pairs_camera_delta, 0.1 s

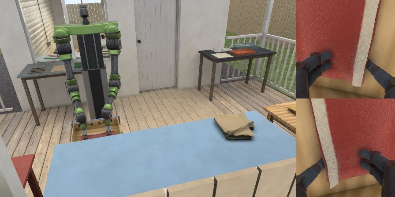R -562 344 1923, 7 95 31, 23 29 -93, 62, tips 0 -44 145, 12 35 147, -12 35 147. L -361 315 1963, 7 95 31, -22 -29 93, 63, tips 0 45 145, 12 -35 147, -12 -36 146. Base. Camera 1857, -4 -89 -45

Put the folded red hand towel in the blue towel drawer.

R: position x=-1 y=-1 z=+6 rotation rx=+1.0 ry=-0.1 rz=+0.2 grip=+14 thumb thumb_x=+0 thumb_y=-7 thumb_z=+0 index index_x=+0 index_y=+6 index_z=+0 middle middle_x=+0 middle_y=+6 middle_z=+0 | L: position x=-1 y=+0 z=+5 rotation rx=+1.1 ry=+0.1 rz=-0.2 grip=+10 thumb thumb_x=+0 thumb_y=+5 thumb_z=+0 index index_x=+0 index_y=-5 index_z=+0 middle middle_x=+0 middle_y=-5 middle_z=+0 | base forward=+0 left=+0 turn_left=+0.0
